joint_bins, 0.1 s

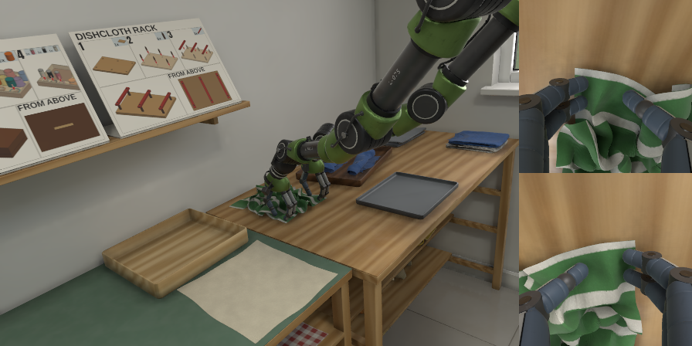R joints -12 33 44 -11 -39 -162, 697 -103 20, -2 0 -100, -100 -1 2, 36, tips 0 -27 146, 12 26 147, -12 26 147. L joints -15 35 40 -23 -40 -144, 698 82 20, -2 -1 -100, 99 14 -2, 36, tips 0 27 145, 12 -26 147, -12 -26 147. Torso joints 714. Base. Camera -183 953 635, 69 -63 -35, -70 -70 -12

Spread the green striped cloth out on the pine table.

128 129 126 128 129 128 73 128 128 128 128 128 128 128 128 128 128 128 127 127 129 129 72 128 128 128 128 128 128 128 128 128 128 128 128 128
